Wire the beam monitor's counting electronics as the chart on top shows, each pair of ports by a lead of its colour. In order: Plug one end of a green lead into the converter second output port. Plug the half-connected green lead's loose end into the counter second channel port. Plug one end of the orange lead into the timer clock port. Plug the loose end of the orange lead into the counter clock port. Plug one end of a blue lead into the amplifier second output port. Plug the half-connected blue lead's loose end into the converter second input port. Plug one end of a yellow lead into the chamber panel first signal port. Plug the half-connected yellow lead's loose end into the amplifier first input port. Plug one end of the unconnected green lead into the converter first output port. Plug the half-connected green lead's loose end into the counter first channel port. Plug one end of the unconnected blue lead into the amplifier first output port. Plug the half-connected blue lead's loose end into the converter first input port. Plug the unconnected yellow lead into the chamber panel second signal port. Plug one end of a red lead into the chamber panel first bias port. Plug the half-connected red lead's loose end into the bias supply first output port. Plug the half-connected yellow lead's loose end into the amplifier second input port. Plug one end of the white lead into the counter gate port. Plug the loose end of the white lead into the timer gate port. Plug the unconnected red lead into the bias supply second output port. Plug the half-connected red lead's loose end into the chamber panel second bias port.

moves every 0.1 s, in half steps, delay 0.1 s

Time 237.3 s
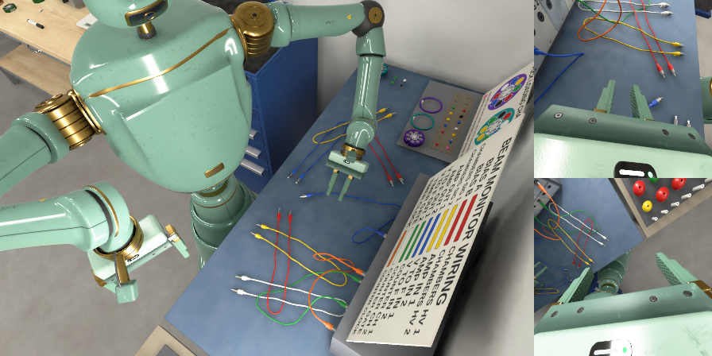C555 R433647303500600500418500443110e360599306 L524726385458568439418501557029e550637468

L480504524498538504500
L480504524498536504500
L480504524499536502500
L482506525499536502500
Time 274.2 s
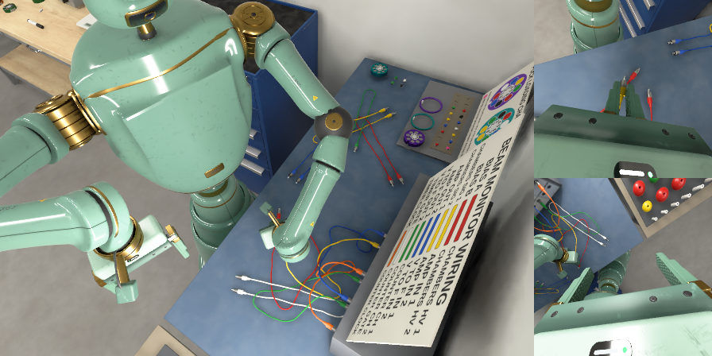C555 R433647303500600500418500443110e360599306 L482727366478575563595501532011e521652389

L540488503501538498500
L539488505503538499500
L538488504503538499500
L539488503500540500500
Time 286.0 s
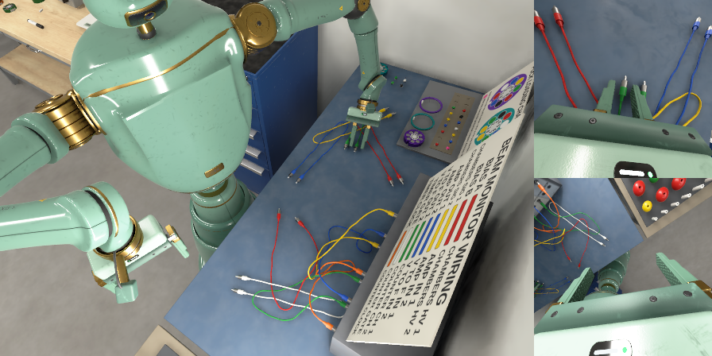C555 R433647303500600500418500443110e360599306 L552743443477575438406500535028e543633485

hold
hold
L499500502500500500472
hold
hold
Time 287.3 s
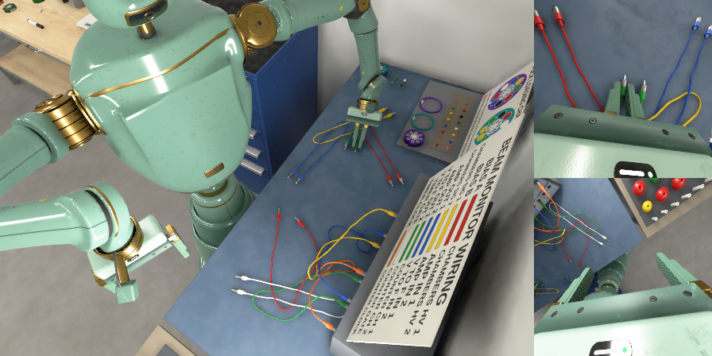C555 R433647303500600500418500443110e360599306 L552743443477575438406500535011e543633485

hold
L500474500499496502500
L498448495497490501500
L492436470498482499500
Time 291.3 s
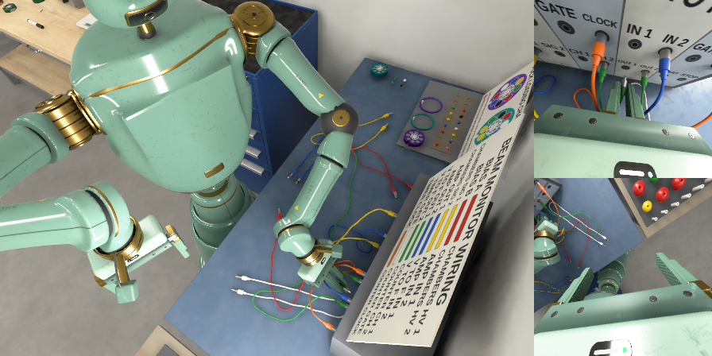C555 R433647303500600500418500443110e360599306 L525729318556574462444500417011e525654394

hold
hold
hold
L511502496500498500500
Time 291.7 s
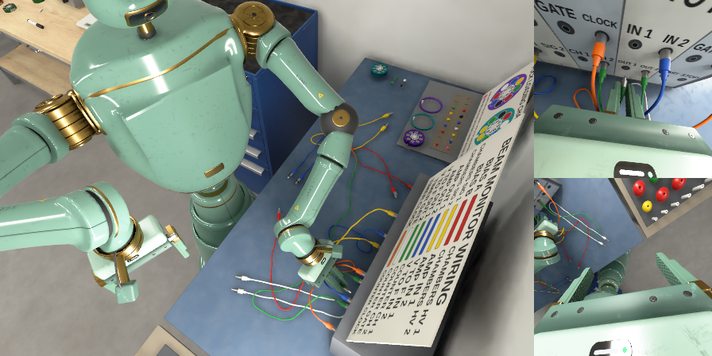C555 R433647303500600500418500443110e360599306 L525729318556574462444500417011e525654394

L520504490500496500500
L519504489
L513500491
L512498493
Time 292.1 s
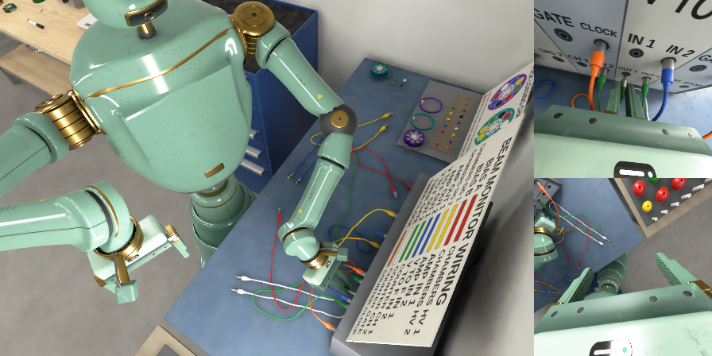C555 R433647303500600500418500443110e360599306 L528730316556574464446500416011e524655393

L515498492
L518500491
L519500489
L519500489
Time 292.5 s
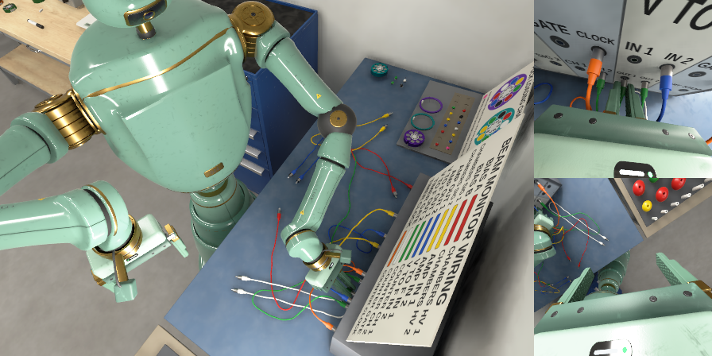C555 R432647304500600500418500443110e360599306 L530730315556575464445500416011e524654393

L515500492
hold
hold
hold
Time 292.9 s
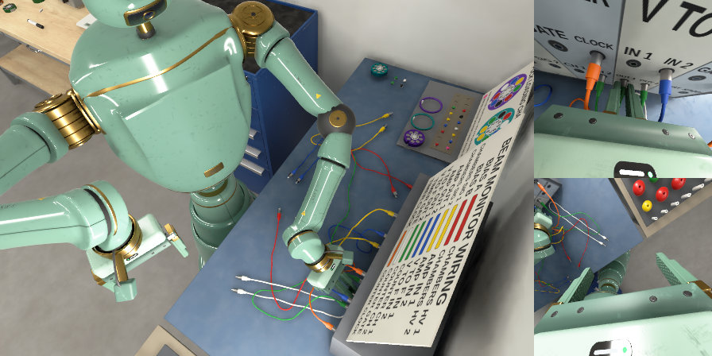C555 R432647304500600500418500443110e360599306 L530730315555575464445500416011e524654393

hold
hold
hold
hold
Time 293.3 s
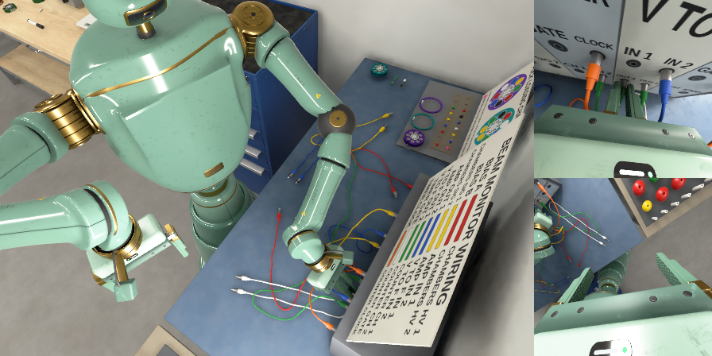C555 R432647304500600500418500443110e360599306 L530730315555575464445500416011e524654393

hold
hold
hold
hold
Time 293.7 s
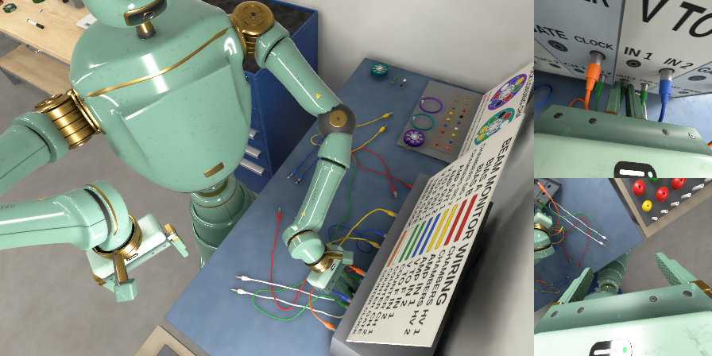C555 R432647304500600500418500443110e360599306 L530730315555575464445500416011e524654393

hold
hold
hold
hold
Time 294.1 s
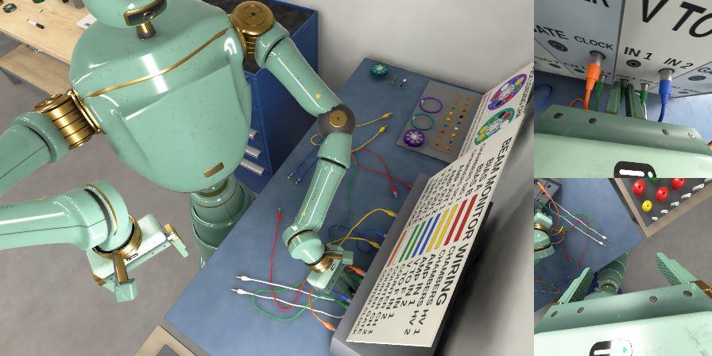C555 R432647304500600500418500443110e360599306 L530730315555575464445500416011e524654393

hold
hold
hold
hold
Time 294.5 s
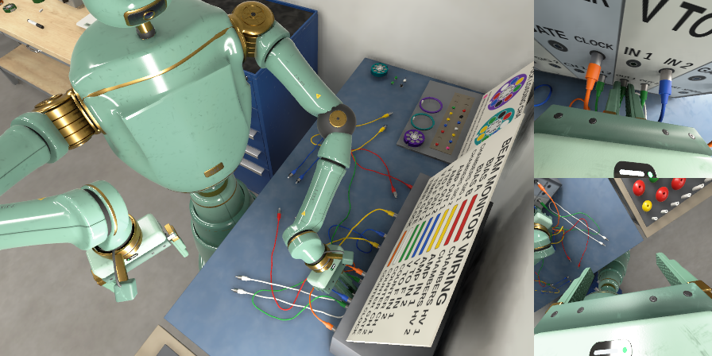C555 R432647304500600500418500443110e360599306 L530730315555575464445500416011e524654393

hold
hold
hold
hold
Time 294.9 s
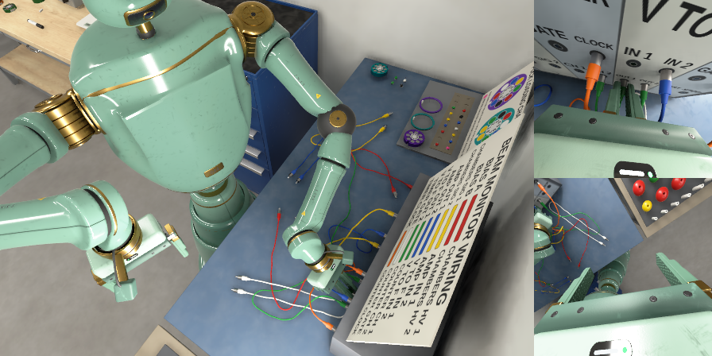C555 R432647304500600500418500443110e360599306 L530730315555575464445500416011e524654393

hold
hold
hold
hold
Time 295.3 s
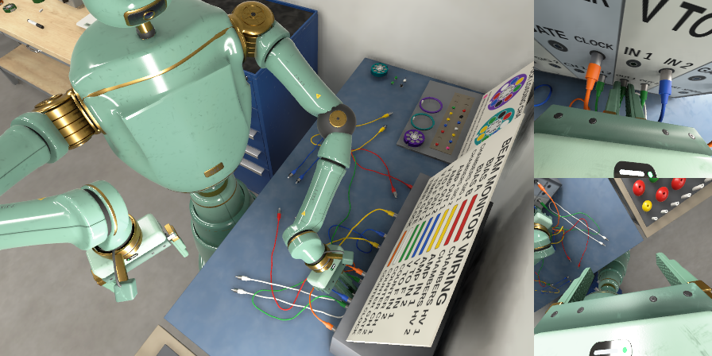C555 R432647304500600500418500443110e360599306 L530730315555575464445500416011e524654393

hold
hold
hold
hold
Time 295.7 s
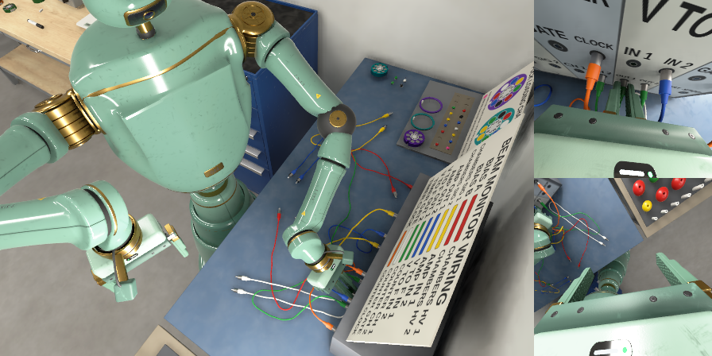C555 R432647304500600500418500443110e360599306 L530730315555575464445500416011e524654393

hold
hold
hold
hold
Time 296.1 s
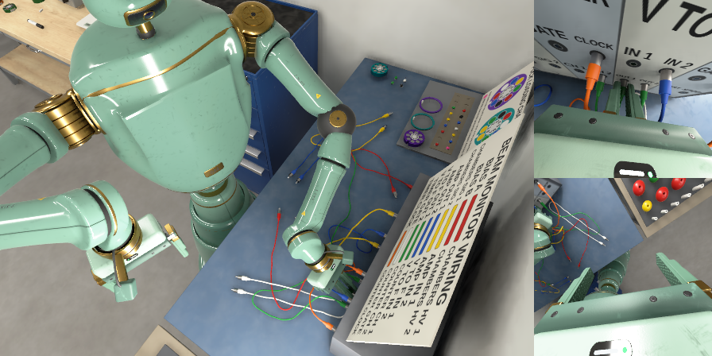C555 R432647304500600500418500443110e360599306 L530730315555575464445500416011e524654393

hold
hold
hold
hold
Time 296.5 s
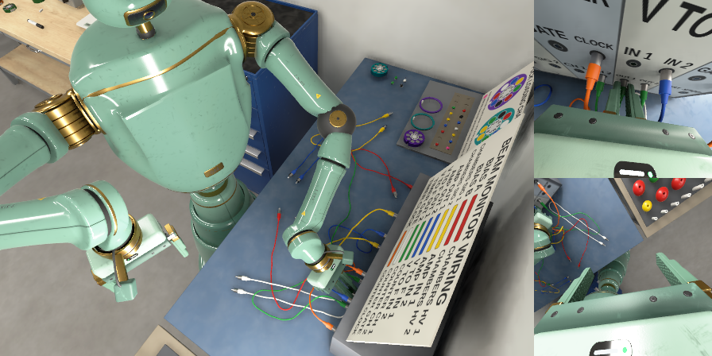C555 R432647304500600500418500443110e360599306 L530730315555575464445500416011e524654393

hold
hold
hold
hold
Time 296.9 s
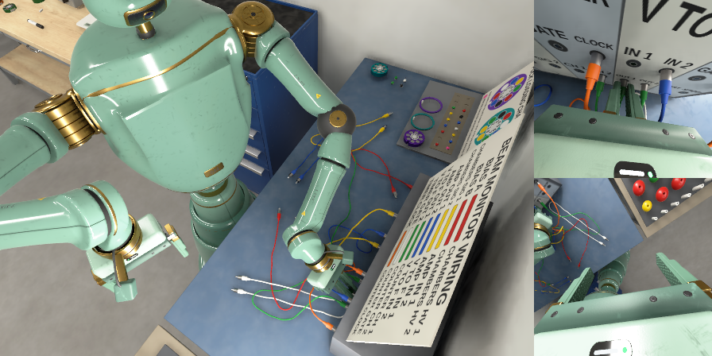C555 R432647304500600500418500443110e360599306 L530730315555575464445500416011e524654393

hold
hold
hold
hold
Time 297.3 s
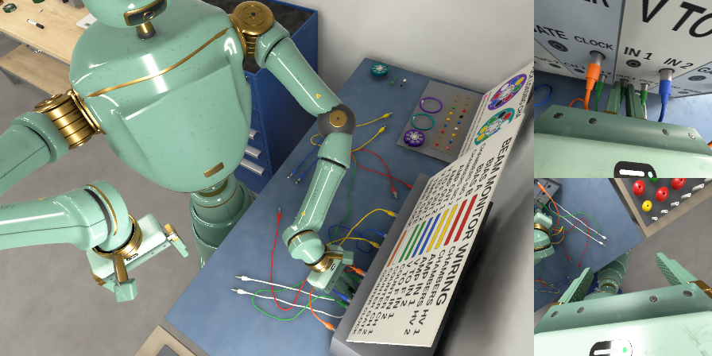C555 R432647304500600500418500443110e360599306 L530730315555575464445500416011e524654393

hold
hold
hold
hold
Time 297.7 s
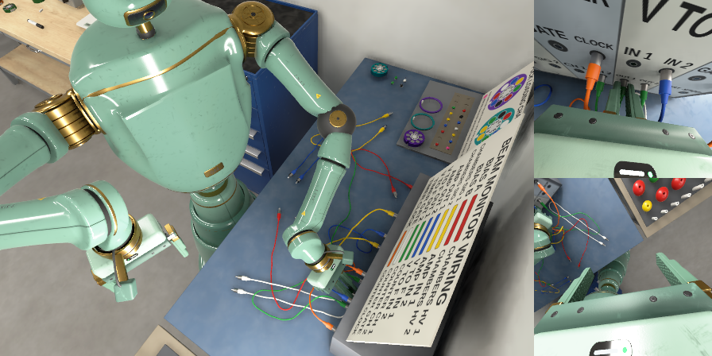C555 R432647304500600500418500443110e360599306 L530730315555575464445500416011e524654393

hold
hold
hold
hold
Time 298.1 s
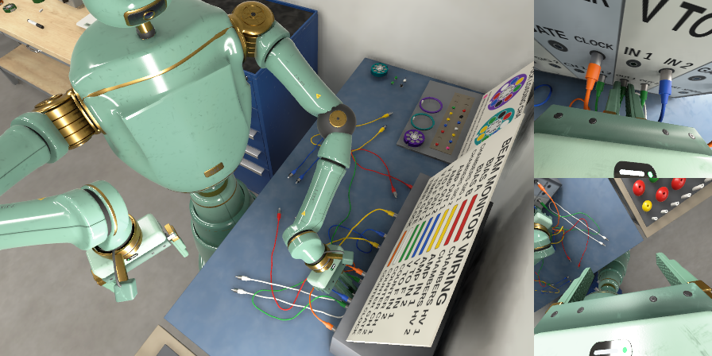C555 R432647304500600500418500443110e360599306 L530730315555575464445500416011e524654393

hold
hold
hold
hold
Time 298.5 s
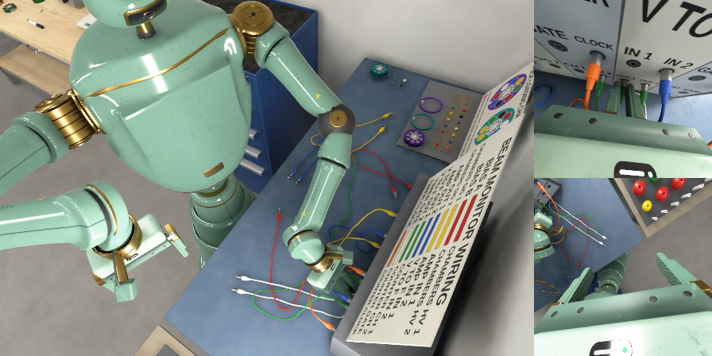C555 R432647304500600500418500443110e360599306 L530730315555575464445500416011e524654393

hold
hold
hold
hold
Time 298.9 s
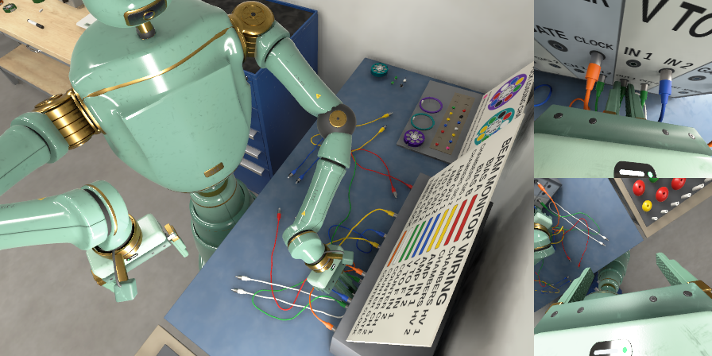C555 R432647304500600500418500443110e360599306 L530730315555575464445500416011e524654393

hold
hold
hold
hold
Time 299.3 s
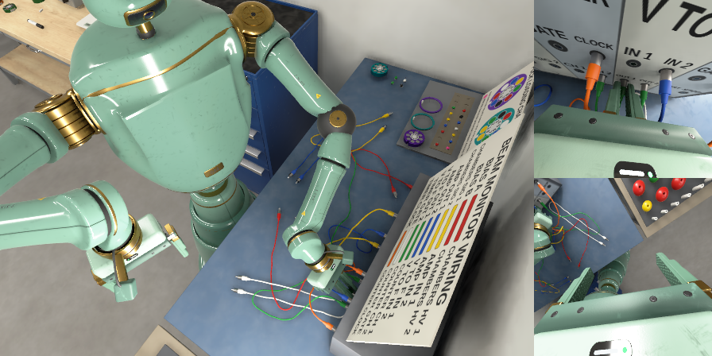C555 R432647304500600500418500443110e360599306 L530730315555575464445500416011e524654393

hold
hold
hold
hold
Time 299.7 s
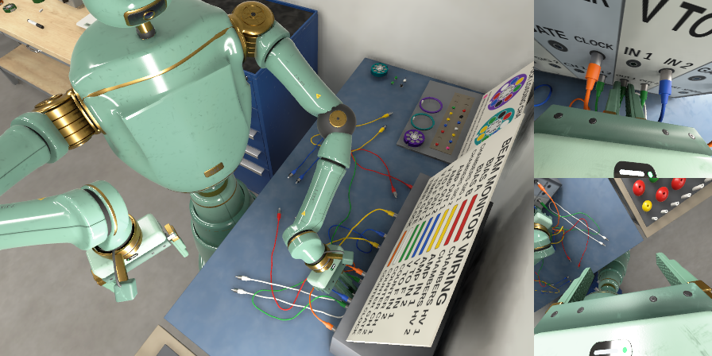C555 R432647304500600500418500443110e360599306 L530730315555575464445500416011e524654393

hold
hold
hold
hold
